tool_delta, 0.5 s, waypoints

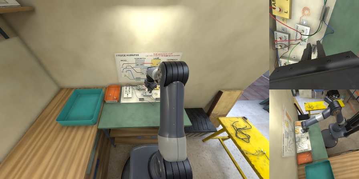R 140 603 581, 6 100 4, 54 1 -84, 18. Base. Head 0 45. Camera 728, 0 71 71, 100 0 0

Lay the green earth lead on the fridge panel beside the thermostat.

R483485497497493558500 B500500500 E499500
